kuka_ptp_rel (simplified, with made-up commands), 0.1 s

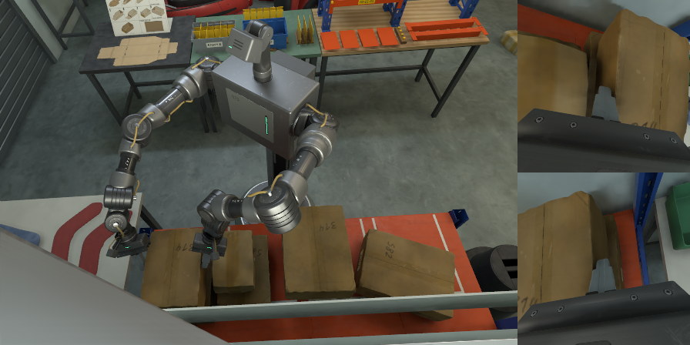R joints 93 2 -120 44 -32 28 -72, 757 -12 240, 28 50 -82, 73 -67 -16, 0. L joints 108 17 -125 105 -57 -23 33, 614 158 238, 53 2 -85, 51 -81 29, 0. Torso joints 830. Base. Camera 702 552 1318, -39 -37 -84, -62 78 -6

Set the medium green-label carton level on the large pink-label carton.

R: PTP_REL {A1 -0.41, A2 -0.13, A3 -0.19, A4 -0.56, A5 0.26, A6 0.15, A7 -0.22}
L: PTP_REL {A1 -0.50, A2 0.10, A3 -0.14, A4 -0.01, A5 0.24, A6 -0.55, A7 -0.15}
